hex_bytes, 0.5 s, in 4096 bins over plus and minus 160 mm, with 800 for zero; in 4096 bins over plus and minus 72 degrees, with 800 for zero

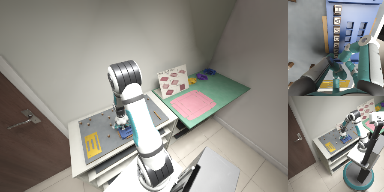R -174 801 493, -1 100 -4, -37 -4 -93, 29, tips 0 28 100, 25 -8 109, 9 9 146, -16 22 108, -11 -5 145. Base. Camera 854, 0 67 74, 100 0 0

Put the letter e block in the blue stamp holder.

800800800800800800CAA8008008008008008007EF80B80A8008008007EA80E80A800800800
